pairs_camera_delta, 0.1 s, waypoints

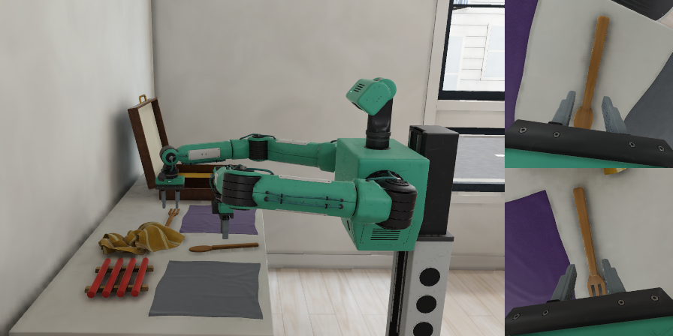R -334 152 1838, -2 97 24, -100 -1 -2, 41. L -99 229 1592, -2 97 26, 19 26 -95, 43. Base. Camera 686, 2 -97 -25

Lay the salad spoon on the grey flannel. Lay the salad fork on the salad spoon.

R: position x=-3 y=+32 z=+8 rotation rx=+0.3 ry=-0.2 rz=+0.2 | L: position x=+0 y=+28 z=+7 rotation rx=-0.2 ry=-0.5 rz=+0.2 grip=-5 | base forward=+0 left=+0 turn_left=+0.0
